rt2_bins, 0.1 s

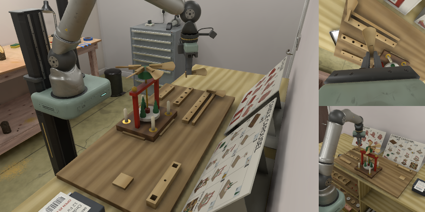R 569 166 1043, 1 3 -100, 53 -85 -2, 10. Base. Camera 903 -687 1381, -42 77 -48, 88 48 -1

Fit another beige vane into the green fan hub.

0 123 119 136 128 128 143 254 128 128 128
